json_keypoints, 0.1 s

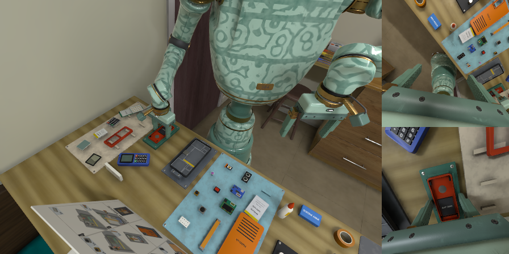R 136 -366 848, -1 -1 -100, -63 -78 1, 62. L 343 60 1086, 0 0 -100, 0 -100 0, 110. Base. Camera 709 -303 1483, -69 7 -72, 3 100 7
{"right": {"points": [137.4, -364.6, 967.7, 162.3, -333.8, 847.2, 110.4, -397.5, 848.3]}, "left": {"points": [342.9, 60.3, 1206.3, 342.8, -4.6, 1086.2, 342.7, 125.4, 1086.3]}, "base": [0.0, 0.0, 0.000]}

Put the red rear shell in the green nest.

{"right": {"points": [137.7, -364.5, 969.1, 162.6, -334.0, 848.5, 110.7, -397.7, 849.7]}, "left": {"points": [342.8, 60.4, 1206.5, 342.7, -4.5, 1086.5, 342.6, 125.5, 1086.6]}}
